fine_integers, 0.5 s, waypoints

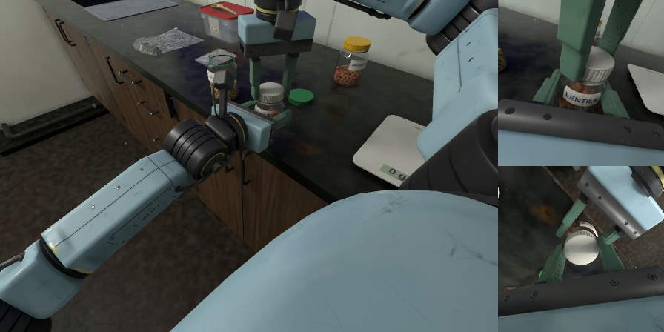R 336 -373 131, 0 1 -100, 50 86 1, 50. L 338 -383 81, 13 -97 -19, -99 -13 1, 59. Camera 77 -56 364, 48 -48 -74, -71 -71 0
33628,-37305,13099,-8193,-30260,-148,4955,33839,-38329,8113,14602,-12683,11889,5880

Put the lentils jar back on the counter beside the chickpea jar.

33794,-37506,12862,-17999,-25883,90,4015,33640,-38197,8243,14600,-12774,11894,4927
